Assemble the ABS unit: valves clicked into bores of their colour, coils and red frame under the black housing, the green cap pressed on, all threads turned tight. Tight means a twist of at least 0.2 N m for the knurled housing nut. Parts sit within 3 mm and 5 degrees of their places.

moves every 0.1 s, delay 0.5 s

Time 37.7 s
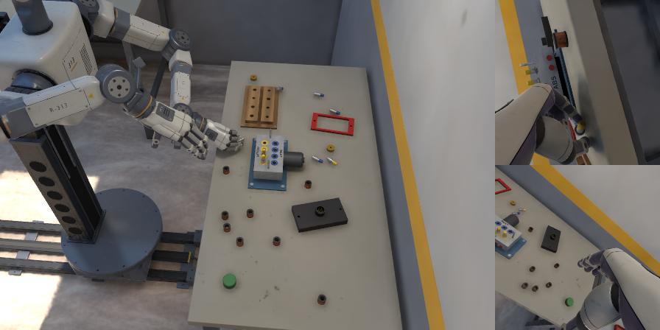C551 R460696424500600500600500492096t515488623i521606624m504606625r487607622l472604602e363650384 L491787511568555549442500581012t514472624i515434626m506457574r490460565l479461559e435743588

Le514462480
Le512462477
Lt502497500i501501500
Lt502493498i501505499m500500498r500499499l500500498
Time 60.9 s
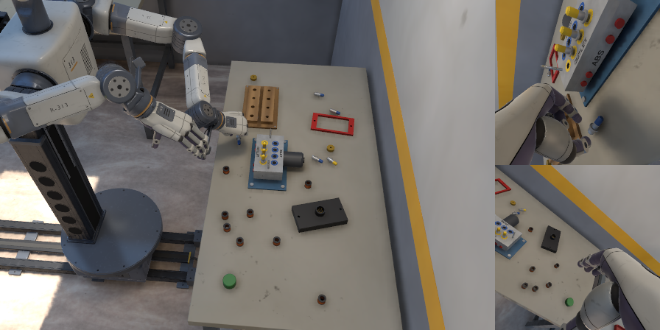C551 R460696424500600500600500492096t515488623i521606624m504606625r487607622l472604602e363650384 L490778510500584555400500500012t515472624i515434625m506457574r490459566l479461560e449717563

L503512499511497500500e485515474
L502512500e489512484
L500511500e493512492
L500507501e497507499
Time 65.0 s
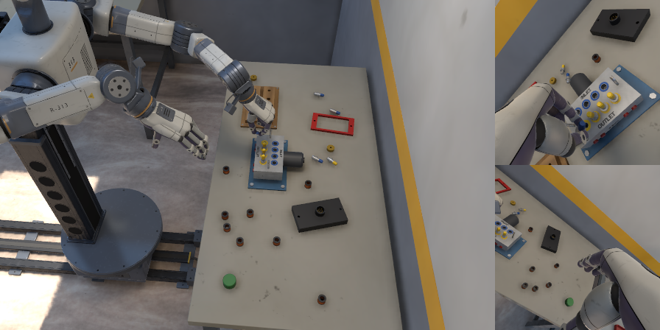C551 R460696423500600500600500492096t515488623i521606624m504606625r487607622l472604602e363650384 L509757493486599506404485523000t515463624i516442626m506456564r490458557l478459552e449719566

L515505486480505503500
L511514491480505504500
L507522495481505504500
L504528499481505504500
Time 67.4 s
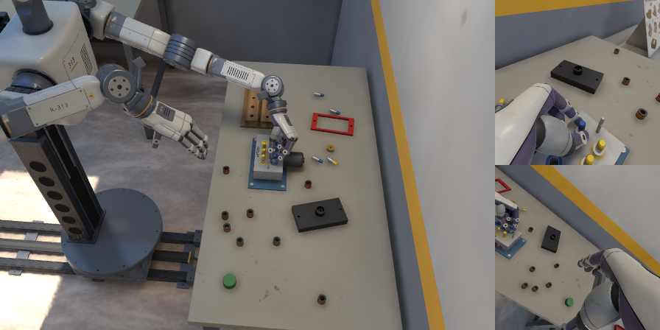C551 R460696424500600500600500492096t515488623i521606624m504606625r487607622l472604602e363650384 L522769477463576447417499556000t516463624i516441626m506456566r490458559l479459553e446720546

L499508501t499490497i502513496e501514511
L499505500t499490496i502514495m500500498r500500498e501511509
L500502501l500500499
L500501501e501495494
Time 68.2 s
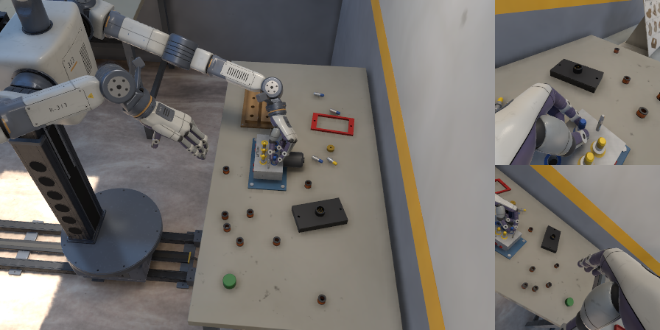C551 R460696424500600500600500492096t515488623i521606624m504606625r487607622l472604602e363650384 L522770477463576446417500556000t517462624i516441626m506455564r490457557l478458552e446718545

Lt500494498i501507498
L499501501t500499500i500500501
L500497501t500502500i500498500
L501492501t500504500i500496499
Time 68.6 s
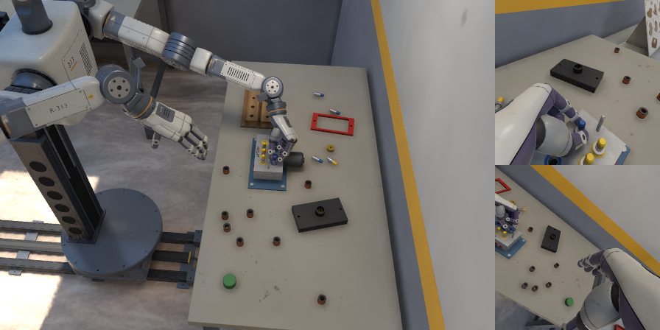C551 R460696423500600500600500492096t515488623i521606624m504606625r487607622l472604602e363650384 L522770477463576447417499556000t516462624i516441626m506455563r490458556l478459551e445717544

L500487500
L499484500501500499500
L499481499503500497500t500502500m500501505r500502503l500501501e504504519
L499480499508500494500i499500500m500501504r500502506l501502505e506498520
L498480498512501492500t500502500i500501500m500502505r500502506l501501504e505493518
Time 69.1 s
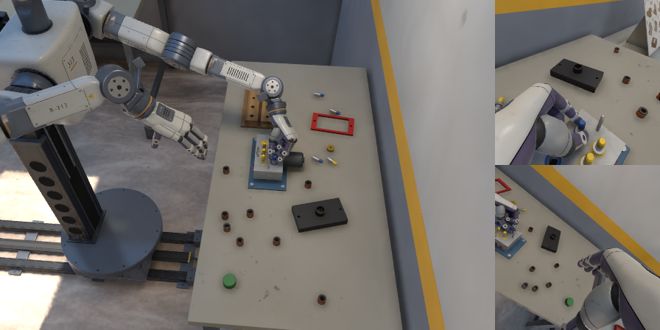C551 R460696423500600500600500492096t515488623i521606624m504606625r487607622l472604602e363650384 L522770477463576447418499557001t516463624i516440627m506455563r490458556l478459551e445717544

L498480498513500491500i500501500m500500506r500500503l501501503e506491513
L498484498511500492500r500500502l500500502
Lm500499504r500500502
Lm500500502l500500502
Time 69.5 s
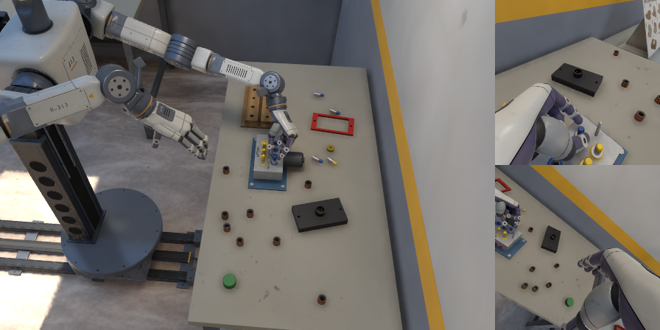C551 R460696424500600500600500492096t515488623i521606624m504606625r487607622l472604602e363650384 L522764477464578448417499556005t516467624i516437625m506456564r490458557l478459551e446722551

Lm500500502r500500502
Lr500500502l501500502
Lr500500502 B501500500
B508500497
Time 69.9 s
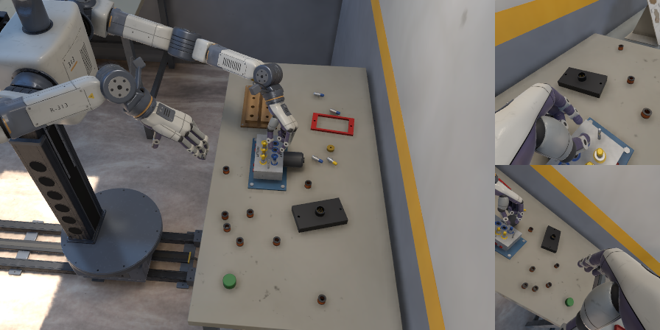C551 R460696423500600500600500492096t515488623i521606624m504606625r487607622l472604602e363650384 L522757477474589462417500556006t515468624i516437625m506457571r490460562l478460556e448719557

Ll500500501 B522500493
B538500488
B551501485
B558501483
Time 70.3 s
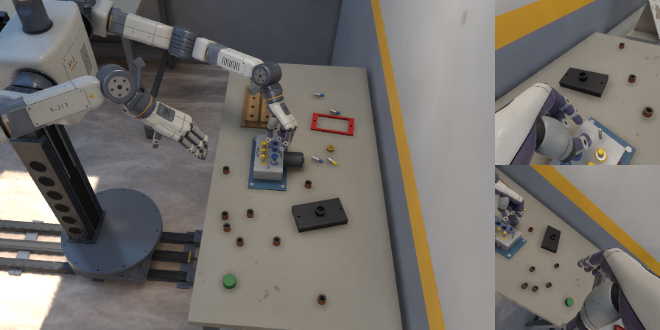C551 R460696424500600500600500492096t515488623i521606624m504606625r487607622l472604602e363650384 L522756477475590464417500556006t515468624i516437625m506457574r490460565l478461558e448719557

L503502500 B559501482
B554502483
B545503486
B531502490
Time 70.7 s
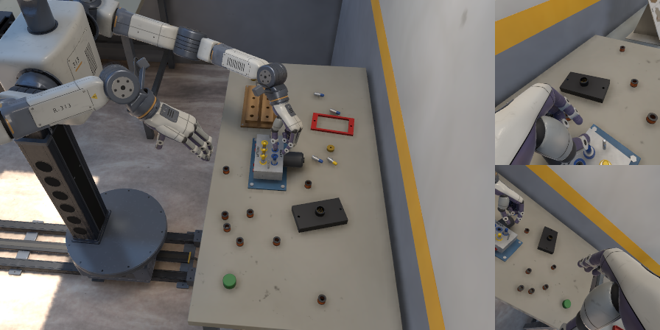C551 R464695421500600500600499490096t515488623i521606624m504606625r487607622l472604602e368650383 L527755473475590464419500558006t515468624i516437625m506457574r490460566l479461559e457719555

B515501495
hold
hold
hold
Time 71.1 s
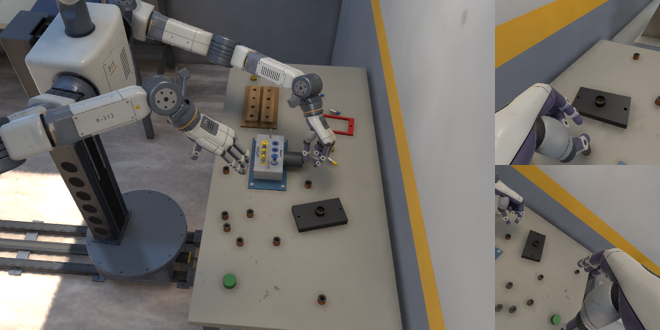C551 R486697413499600500599501485096t515488623i521606624m504606625r487607622l472604602e386650381 L551757462472589465422499562006t515468624i516437625m506457574r490460566l479461559e482718548

hold
hold
hold
hold
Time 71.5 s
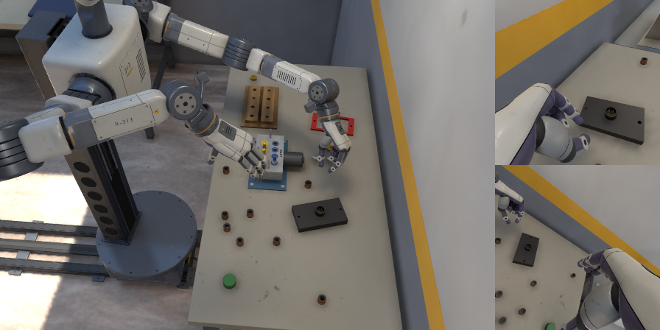C551 R493697411499600500599501484096t515488623i521606624m504606625r487607622l472604602e392650380 L559757459471589466423499564006t515468624i516437625m506457574r490460566l479461559e492718545

hold
hold
hold
L502503513502494501500t500504500i500497500
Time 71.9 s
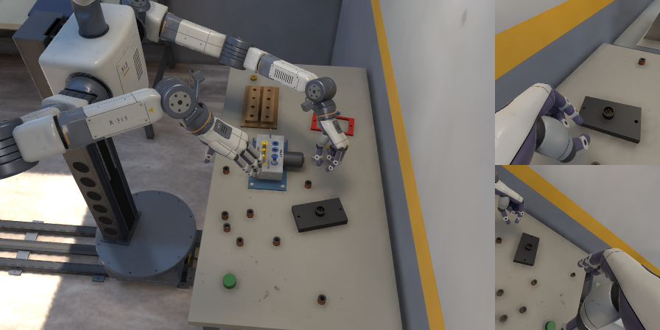C551 R492696411500600500599500484096t515488623i521606624m504606625r487607622l472604602e391650380 L558756459472590466423500563006t515468624i516437625m506457574r490460566l479461559e491719545

L502505526503488501500
L502507538505483501500
L501507541505481501500
L502507543505480501500
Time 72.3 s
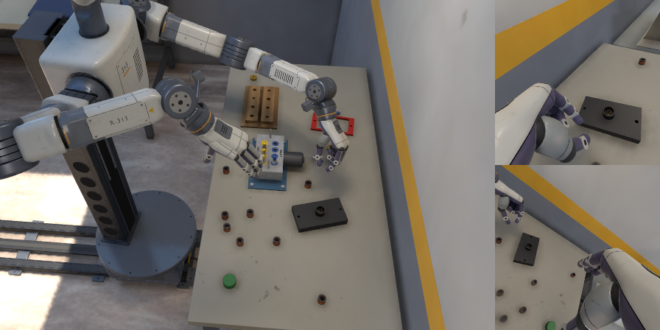C551 R491696411500600500599500484096t515488623i521606624m504606625r487607622l472604602e391650380 L557756459472590466423500563006t515468624i516437625m506457574r490460566l479461559e491719545

L502508542505481502500
L502508541506481502500
L502508541506481502500e497499529
L502508542506480502500e497498527
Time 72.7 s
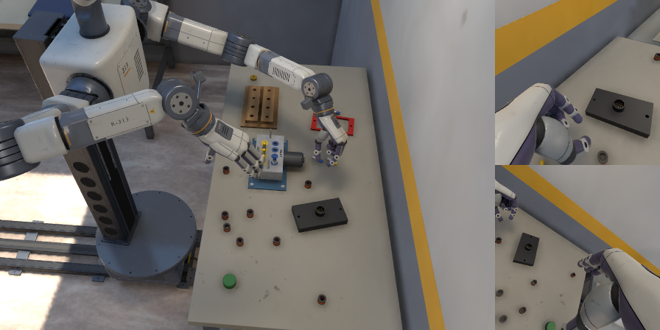C551 R492696411500600500599500484096t515488623i521606624m504606625r487607622l472604602e392650380 L558758467475591466415497552011t515472624i516435625m506456574r490460566l479461559e492722555

L503507542506480502500
L503508541506480502500
L503508541506481501500
L502508540505481501500
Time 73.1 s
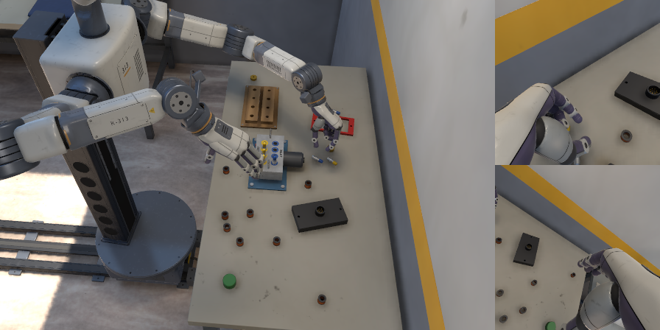C551 R492696411500600500599500484096t515488623i521606624m504606625r487607622l472604602e391650380 L559761484483593467404492527012t515472624i516435625m506456574r490460566l479461559e491724571

L502508541506481502500
L502508541506481502500e497497514
L503508541506481502500
L503507541506480501500
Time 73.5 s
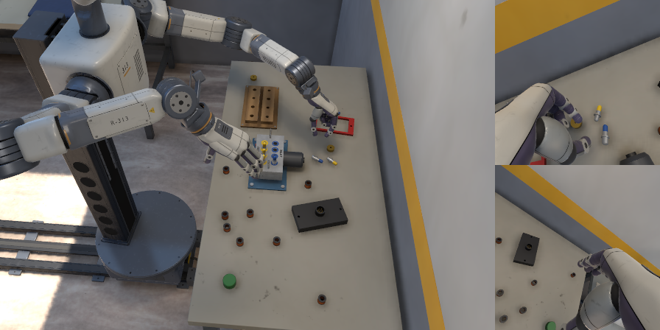C551 R492696411500600500599500484096t515488623i521606624m504606625r487607622l472604602e391650380 L560764501490595470401489499012t515472624i516435625m506456574r490460566l479461559e489724581

L503508541506481502500
L503508541506481502500
L503508541505481502500
L503507541506480501500
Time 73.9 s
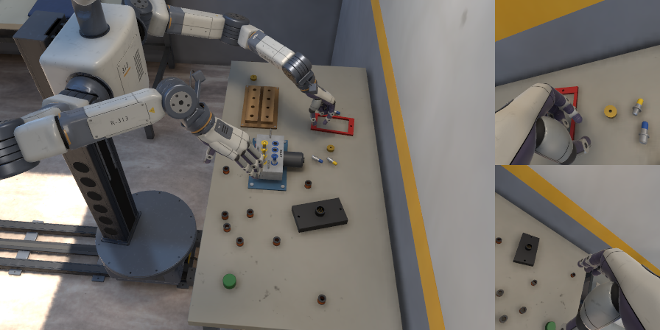C551 R492696411500600500599500484096t515488623i521606624m504606625r487607622l472604602e391650380 L561767517495597475405488472012t515472624i516434625m506456574r490460566l479461559e487724587

L503507540506480501500e499497505
L503508541506480501500
L503508541506480502500
L503508541506481502500
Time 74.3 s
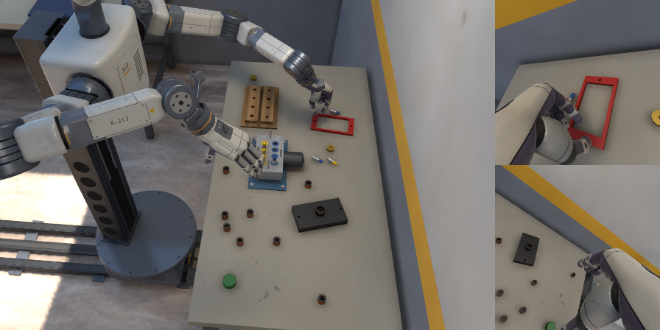C551 R492696411500600500599500484096t515488623i521606624m504606625r487607622l472604602e391650380 L563771534499598482416489447012t515472624i516434625m506456574r490460566l479461559e486724592

L504507540506481502500
L503507538505482501500
L502507532505484501500
L501504520
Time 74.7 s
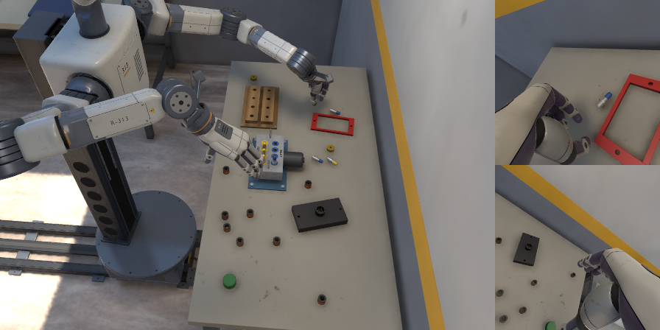C551 R492696411500600500599500484096t515488623i521606624m504606625r487607622l472604602e391650380 L564773551501599490434493425012t515472624i516434625m506456574r490460566l479461559e485724594

L501501508501496500500
hold
L500500499500500500500
hold
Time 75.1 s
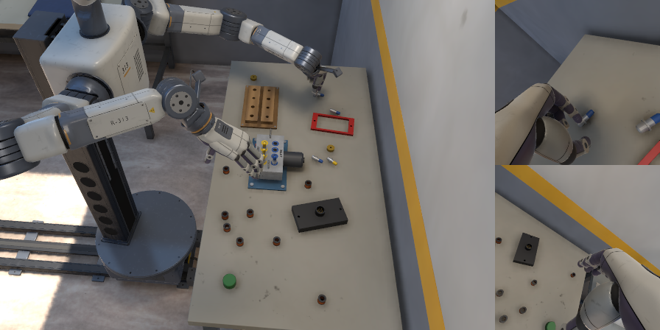C551 R492696411500600500599500484096t515488623i521606624m504606625r487607622l472604602e391650380 L565777567500600497456497410012t515472624i516434625m506456574r490460566l479461559e485724594

L500503500500497500500
L501509502500491500500
L502514502500488500500
L502514502500489500500
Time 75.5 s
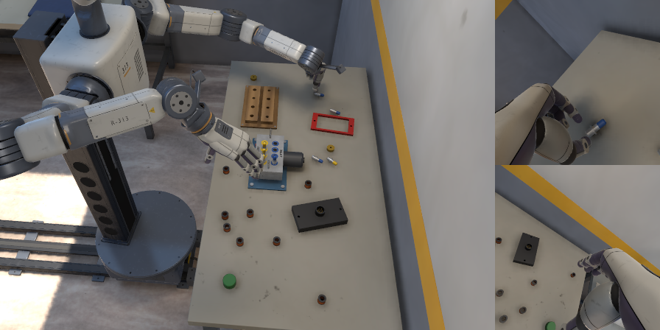C551 R492696411500600500599500484096t515488623i521606624m504606625r487607622l472604602e391650380 L565778573500600499464500407012t515472624i516434625m506456574r490460566l479461559e485725593

L501513502501492500500e504500488
L500511501
L500508500500499500500
L500504500
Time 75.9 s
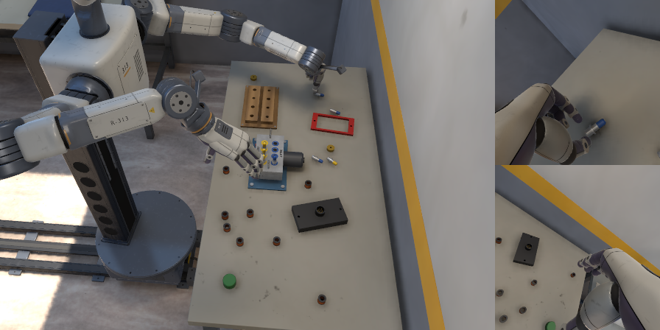C551 R492696411500600500599500484096t515488623i521606624m504606625r487607622l472604602e392650380 L565779573500600499469500405012t515472624i516434625m506456574r490460566l479461559e486725591

hold
hold
L500500500500500501500t500496500i500504500
hold
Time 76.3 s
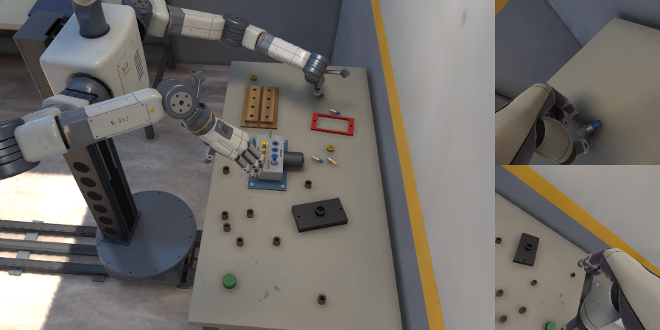C551 R492696411500600500599500484096t515488623i521606624m504606625r487607622l472604602e392650380 L566784574500600500480500402012t515472624i516434625m506456574r490460566l479461559e487726586

L500500500i500504500
L500500500500500499500t500497500i500505500
hold
Lt499497500i500505500
Lt499500500i500502499
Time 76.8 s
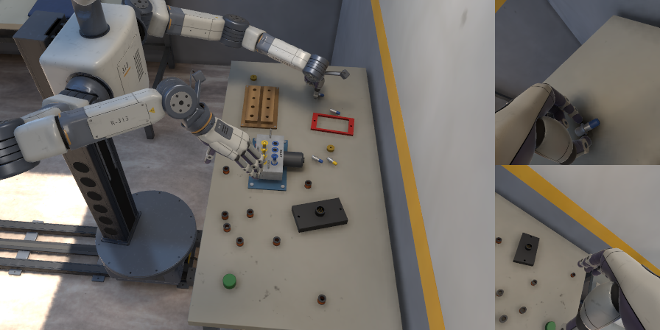C551 R492696411500600500599500484096t515488623i521606624m504606625r487607622l472604602e392650380 L566785574500600500480500402011t515472624i516435625m506456574r490460566l479461559e487726586

Lt500495499i501506498m500500498r500500498l500500499
Lt501496499i501505498m500500497r500500497l500500497
Lt501495499m500500497
L500496500m500500497r500500497
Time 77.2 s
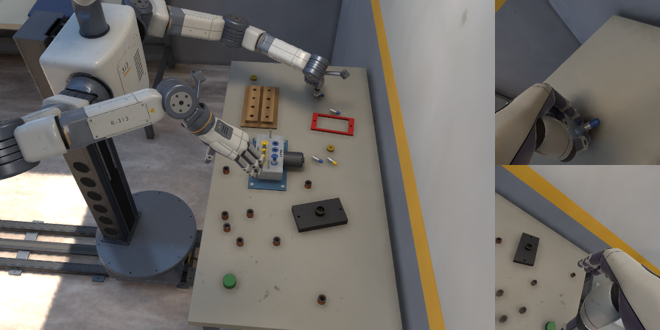C551 R492696411500600500599500484096t515488623i521606624m504606625r487607622l472604602e392650380 L566785573500600500480500402004t515468624i516440626m506456574r490460566l479461559e487726586

L500492501500502500500m500500497r500500497l501499498
L502492501500509500500m500500497
L503496502500515500500
L504499502500519500500m500500498r500499499l500500499
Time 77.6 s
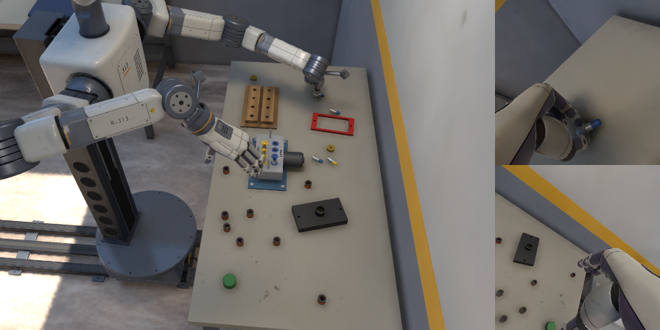C551 R492696411500600500599500484096t515488623i521606624m504606625r487607622l472604602e392650380 L566785573500600500480500402003t515467624i516443625m507456573r490460564l478460558e487726586

L504500503500522500500
L503500502500535500500
L501500501500549500500e478494546
L499500501499558500500t501495498r500499499
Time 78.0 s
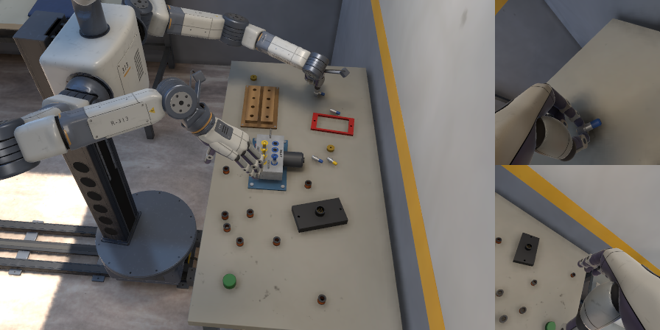C551 R492696411500600500599500484096t515488623i521606624m504606625r487607622l472604602e392650380 L566783574500600500476500403003t515467624i516443625m507456569r490460561l479460555e487726588

L499500501499557500500t501493498i500505499m500500499l500500499
L501499501499544499500i501506498m500500498r500499498l500499498
L503498501499529499500t501492498i501508498m500500497r499499498
L504499501499519499500t501491498i501509497r499499498l500499498
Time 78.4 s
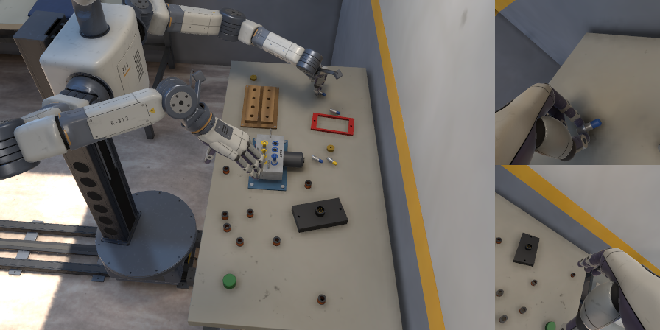C551 R492696411500600500599500484096t515488623i521606624m504606625r487607622l472604602e391650380 L568783574500600500445500416003t515467624i516443625m507456567r490459560l479460554e483726597

L504500503500516500500t501495499i501505499m500499498r500499498
L503502503500513500500t501497499i501504499m500499500r500500499l501500500
L502503502499509500500m500500501r500501501l501501501
L501506501499505499500m500501502r500501502l501501502e501499501
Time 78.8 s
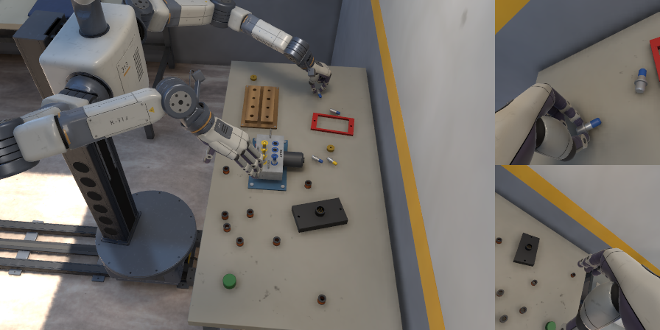C551 R491696411500600500599500484096t515488623i521606624m504606625r487607622l472604602e391650380 L568783575499600500403499474002t515466624i516442625m507456566r490458559l478459553e474723613

L500506500
L500504500
L500501500500500500500
hold
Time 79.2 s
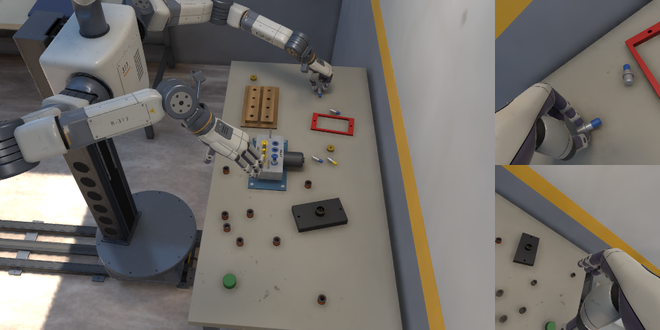C551 R492696411500600500599500484096t515488623i521606624m504606625r487607622l472604602e392650380 L569783576500600500400500498002t516466624i516442626m507455564r490457557l478458552e473722615

L500500499
hold
hold
Lt500497499i500503499m500500501
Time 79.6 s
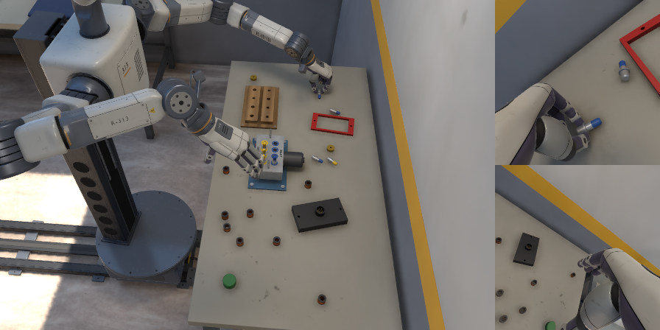C551 R492696411500600500599500484096t515488623i521606624m504606625r487607622l472604602e392650380 L569785576500600500400500502002t516467624i516442626m507456566r490458559l479459553e473722615

L500499500t500499500i500501500
Lt500501500i500499500m500500499
L500499500501500500500t500503500i500497500m500500499
L500501498508500500500t500505500i500495500
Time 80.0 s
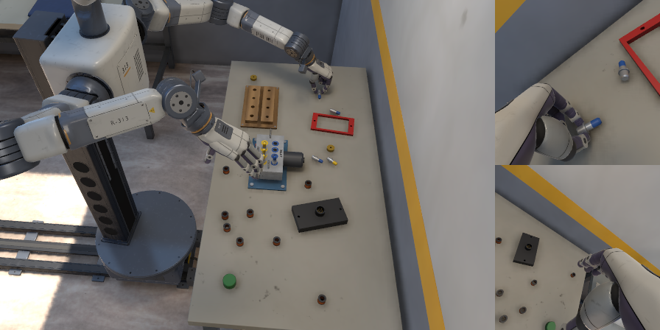C551 R492696411500600500599500484096t515488623i521606624m504606625r487607622l472604602e392650380 L569785576500600500400500502002t516467624i516442626m507456566r490458559l479459553e473722615

L500502495515500500500t500506500i499492499m500500502r500501503l500500502
L500502492519500500500t500502501i499494500m500500504r500502503l500500503
L500502492520500500500i499497500m500500504r500502504l500500503
L500502493521501499500t499499500m499499504r500501503
L500502494521501499500m499499503l500500502
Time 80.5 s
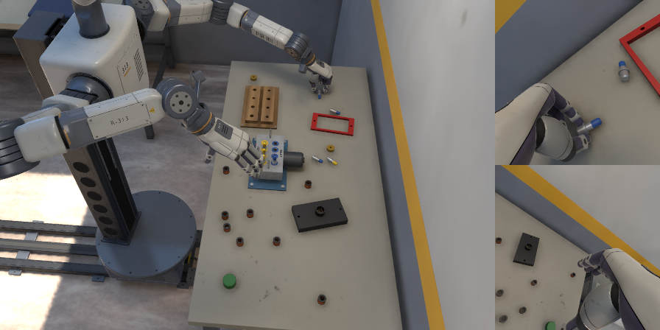C551 R492696411500600500599500484096t515488623i521606624m504606625r487607622l472604602e392650380 L569785576500600500400500502004t516468624i516441626m507456566r490458559l479459553e473722615

L500503494521500499500m500500502r500500502
L501503494520500500500m500500502r500500502
L500503493520500500500m500500502l500501501e513500475
L500503493521500500500
